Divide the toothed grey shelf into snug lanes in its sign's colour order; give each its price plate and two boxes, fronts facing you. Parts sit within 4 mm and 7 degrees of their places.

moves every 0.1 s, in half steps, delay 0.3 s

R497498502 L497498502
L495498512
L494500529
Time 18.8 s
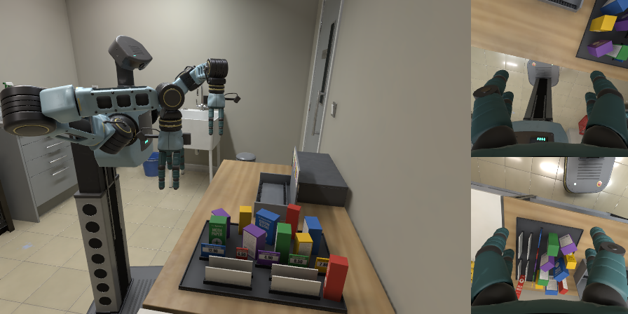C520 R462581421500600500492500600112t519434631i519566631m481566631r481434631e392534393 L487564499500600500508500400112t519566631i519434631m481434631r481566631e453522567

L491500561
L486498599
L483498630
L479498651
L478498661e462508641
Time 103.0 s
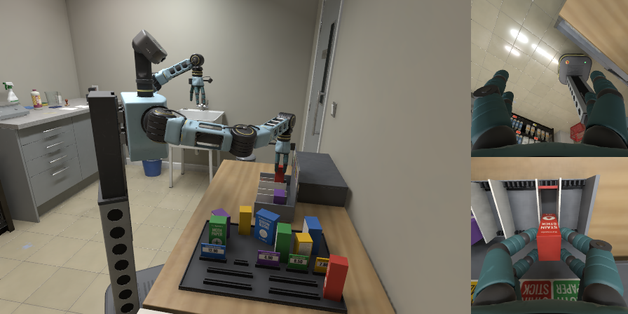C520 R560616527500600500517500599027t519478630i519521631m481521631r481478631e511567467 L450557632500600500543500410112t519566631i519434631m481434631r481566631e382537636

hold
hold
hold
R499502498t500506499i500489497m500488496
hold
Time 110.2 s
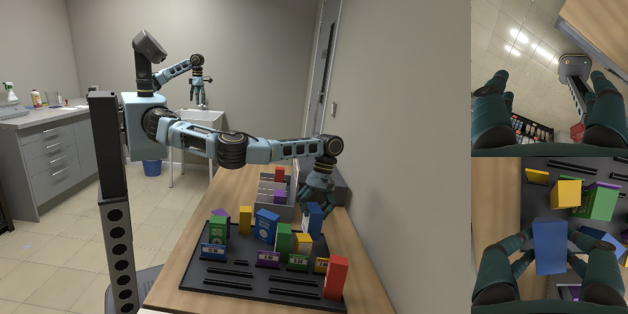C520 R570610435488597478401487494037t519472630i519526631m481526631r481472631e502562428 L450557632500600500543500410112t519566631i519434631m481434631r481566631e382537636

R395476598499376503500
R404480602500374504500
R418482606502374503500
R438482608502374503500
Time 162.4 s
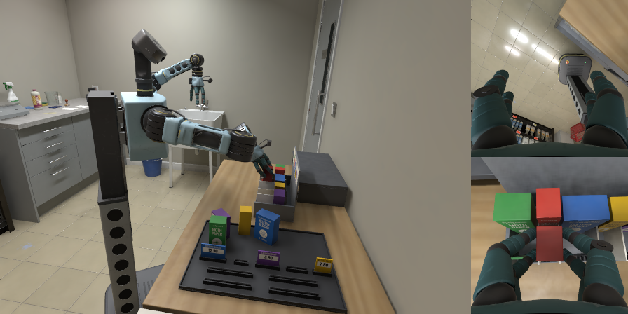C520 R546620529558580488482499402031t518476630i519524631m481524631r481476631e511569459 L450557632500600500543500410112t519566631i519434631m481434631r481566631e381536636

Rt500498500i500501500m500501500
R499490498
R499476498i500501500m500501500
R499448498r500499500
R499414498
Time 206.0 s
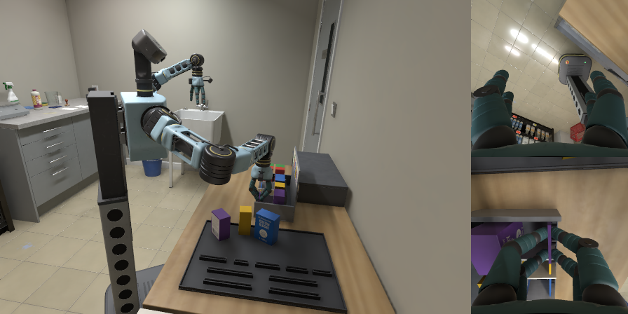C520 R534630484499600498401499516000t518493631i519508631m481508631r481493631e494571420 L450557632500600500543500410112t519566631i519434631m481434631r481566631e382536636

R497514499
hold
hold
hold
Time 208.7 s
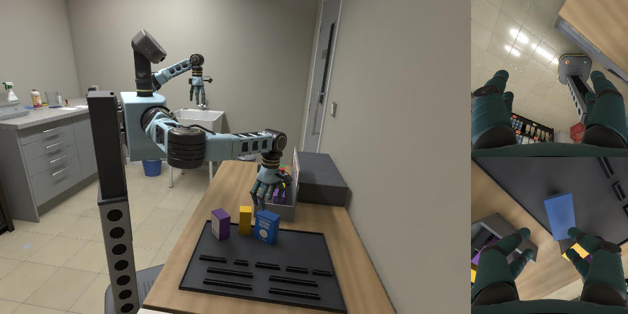C520 R537616446500600500431500428053t518465631i519535631m481535631r481465631e474552403 L450557632500600500543500410112t519566631i519434631m481434631r481566631e382536636

R499502494499496498500
R497500499
hold
hold
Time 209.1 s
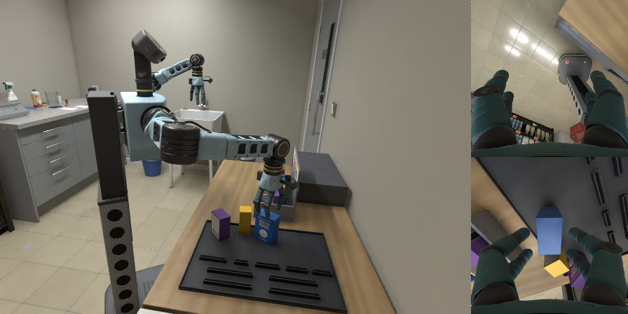C520 R537617441500600500440500420054t518465631i519535631m481535631r481465631e472551402 L450557632500600500543500410112t519566631i519434631m481434631r481566631e382536636

R498512501
R498522501
R498534501
R497536499t500506500i500494500m500494500r500506500
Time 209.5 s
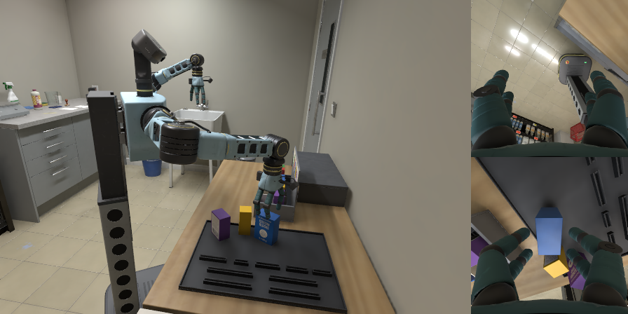C520 R537618441500600500441500420054t518465631i519535631m481535631r481465631e472551402 L450557632500600500543500410112t519566631i519434631m481434631r481566631e382536636

R497528499t500502500i500497500m500497500r500503500
Rt500505499i500492499m500492499r500508499
Rt500506500i500495500m500495500r500505500
Rt500505500m500495500r500505500
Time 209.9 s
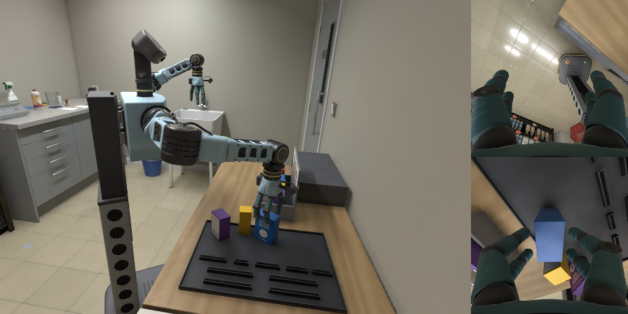C520 R537623441500600500440500420048t518468631i519532631m481532631r481468631e473552402 L450557632500600500543500410112t519566631i519434631m481434631r481566631e382536636

Rt500505500i500496500m500496500r500505500
Rt500502500i500497500
Rt500505498i500492498m500492498r500508498
Rt500508498i500487497m500487497r500513497
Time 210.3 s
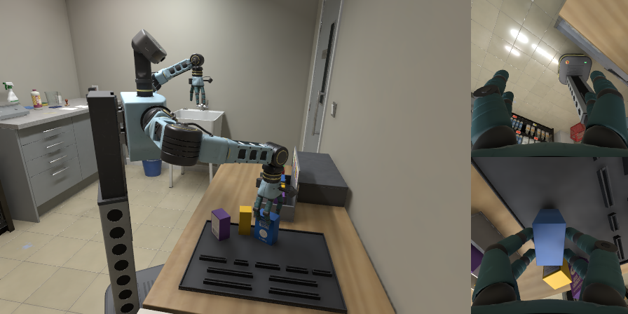C520 R537624441500600500440500420038t518473631i519527631m481527631r481473631e473552402 L450557632500600500543500410112t519566631i519434631m481434631r481566631e382536636

Ri500487497m500486497
R498496501m500487497r500513497
R498482501
R498464501
R499432503
R499402510500504500500
R500386532502514499500
R502384559503526498500
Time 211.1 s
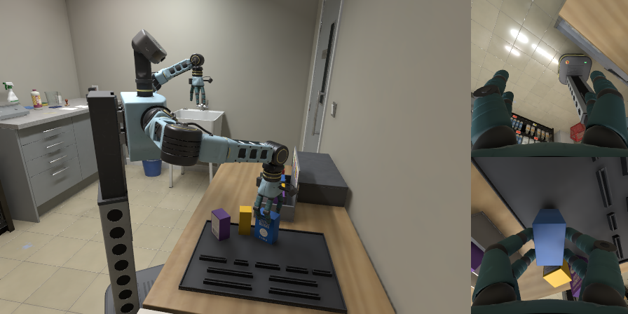C520 R537621441500600500440500420037t518473631i519527631m481527631r481473631e472551402 L450557632500600500543500410112t519566631i519434631m481434631r481566631e382536636

R505404599504542495500
R507424630504554495500
R508444653505564493500e598556561
R509454662505570493500e604554578
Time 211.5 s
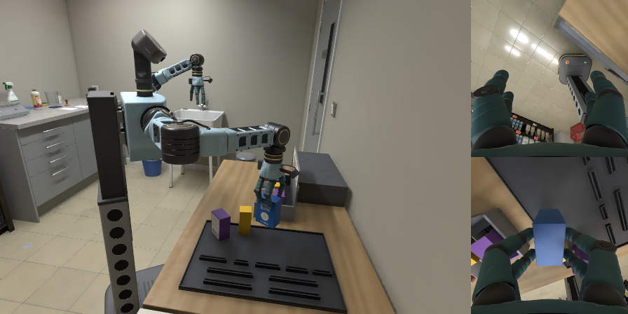C520 R537604447501600501434501425037t518473631i519527631m481527631r481473631e475553403 L450557632500600500543500410112t519566631i519434631m481434631r481566631e382536636

R508456664505572493500e609542599
R509458666507572492500e604530611
R507458667504572491500e597508619
R506460665503570489500e586476624
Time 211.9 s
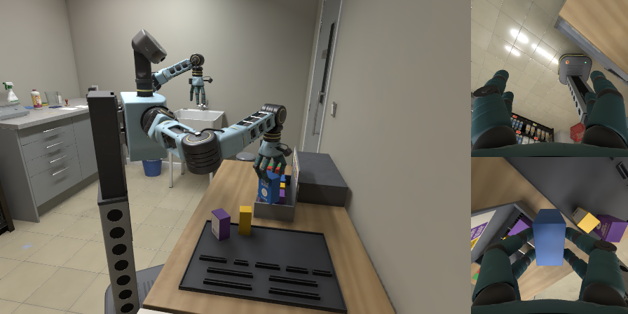C520 R539595470505600502413505452037t518473631i519527631m481527631r481473631e491561414 L450557632500600500543500410112t519566631i519434631m481434631r481566631e382536636

R507464655501568490500e572454623
R505472640501562490500e554440612 Le497492499
R504488606502548492500e534446587
R503504568501532495500
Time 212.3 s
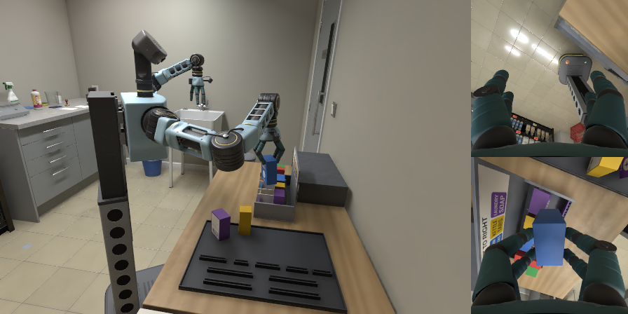C520 R541589496510599500401510488037t518473631i519527631m481527631r481473631e505560434 L450557632500600500543500410112t519566631i519434631m481434631r481566631e382537635

R501508534
hold
R500502500502502499500
hold
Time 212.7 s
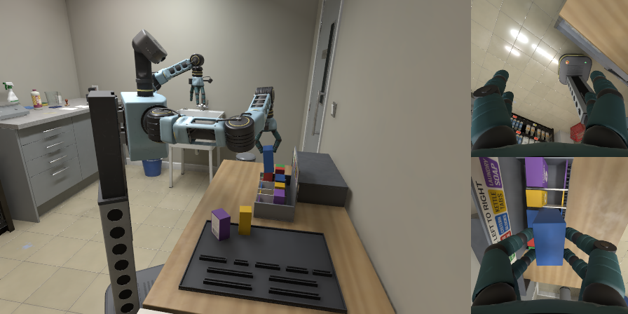C520 R542587513514599497402514514037t518473631i519527631m481527631r481473631e510554445 L450557633500600500543500410112t519566631i519434631m481434631r481566631e381536635

hold
R497500499
R497504499502500499500
R499512498
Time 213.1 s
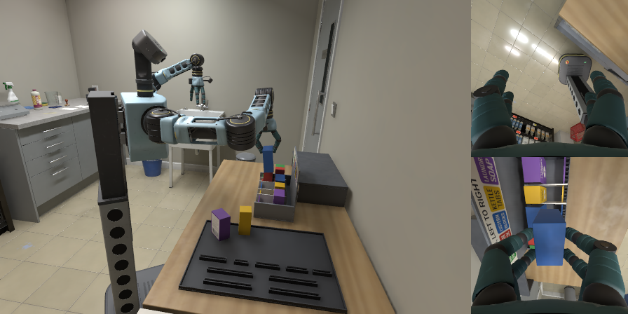C520 R542588514514599497402514516037t518473631i519527631m481527631r481473631e510554446 L450557632500600500543500410112t519566631i519434631m481434631r481566631e381536635

R501532497
R500558496
R501574497
R498576497
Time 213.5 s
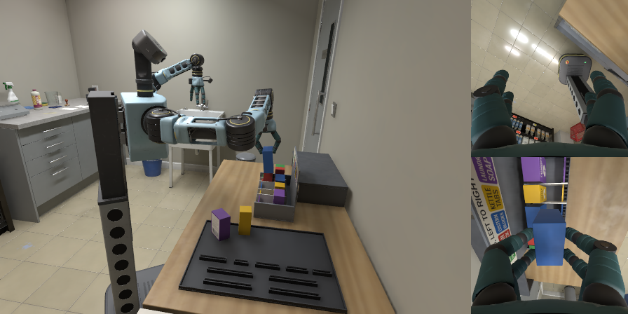C520 R542590514514599498402515516037t518473631i519527631m481527631r481473631e510554445 L450557632500600500543500410112t519566631i519434631m481434631r481566631e381536635

R497560499
R496542498
R496528498
R496522498
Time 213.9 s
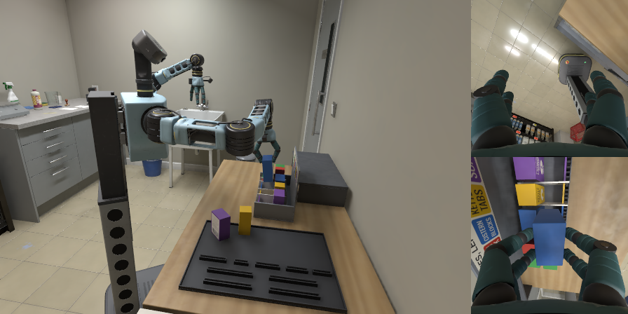C520 R542602514514599498402515516037t518473631i519527631m481527631r481473631e509559444 L450557632500600500543500410112t519566631i519434631m481434631r481566631e381536635

R497526499
R499532498
R499542498
R499550498
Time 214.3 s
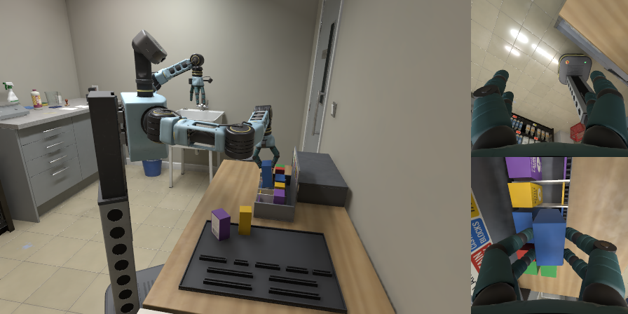C520 R542606514515599498402515516037t518473631i519527631m481527631r481473631e509561443 L450557632500600500543500410112t519566631i519434631m481434631r481566631e381536635

R496554498
R497548499
R497540499
R499532498
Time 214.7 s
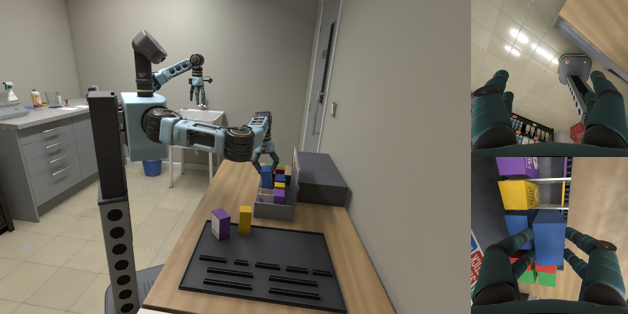C520 R542614514514599498402515516037t518473631i519527631m481527631r481473631e509563443 L450557632500600500543500410112t519566631i519434631m481434631r481566631e381536635

R499524498
hold
hold
hold
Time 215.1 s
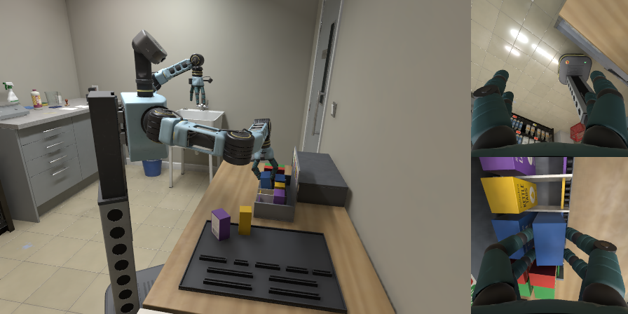C520 R542620514514599498402515516037t518473631i519527631m481527631r481473631e508566443 L450557632500600500543500410112t519566631i519434631m481434631r481566631e381536635

hold
hold
R499498498
hold
hold
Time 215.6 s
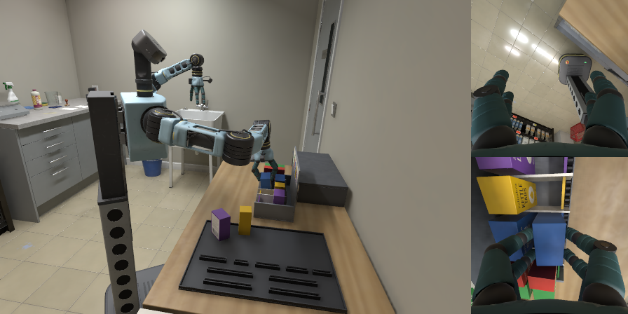C520 R542620514515599498402515516037t518473631i519527631m481527631r481473631e508566443 L450557632500600500543500410112t519566631i519434631m481434631r481566631e381536635

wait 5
Rt500505499i500492498m500491498r500509498
Rt500501500i500498500m500497500r500503500
Rt500499500i500501500m500501500r500499500
Rt500497500i500503500m500503500r500497500
Rt500496500i500504500m500504500r500496500
Rt500497500
Ri500502500
hold
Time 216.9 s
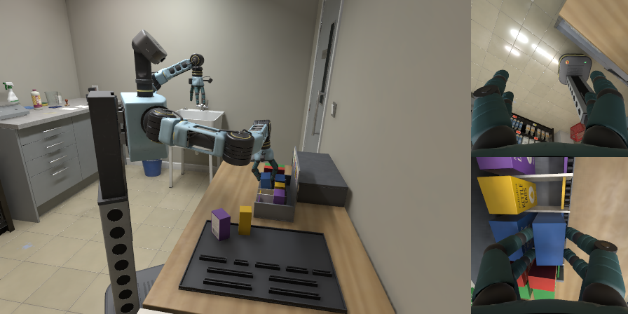C520 R542620514515599498402515516042t518471631i519529631m481529631r481471631e508566443 L450557632500600500543500410112t519566631i519434631m481434631r481566631e381536635

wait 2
R496496498
R496484498
R496466498
R494434490500504500500
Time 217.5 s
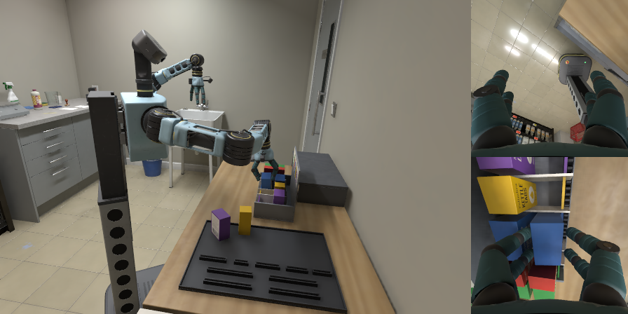C520 R542620514515599498402515516046t518468631i519531631m481531631r481468631e508566443 L450557632500600500543500410112t519566631i519434631m481434631r481566631e381536635

R483414475498508501500
R461424442496520505500
R438450406493534508500t500493500i500507500m500507500r500493500
R419484376493544511500t500486500i500514500m500514500r500486500
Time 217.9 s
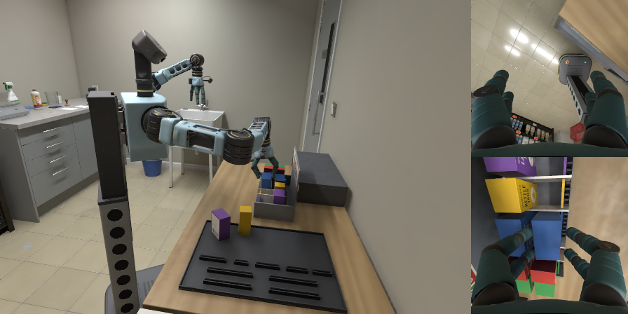C520 R542614514515599498402515516046t518468631i519531631m481531631r481468631e508563442 L450557632500600500543500410112t519566631i519434631m481434631r481566631e381536635

R409506361491548512500
R405520354490550515500
R403524353491552517500
R403526353491552517500i500502500m500502500
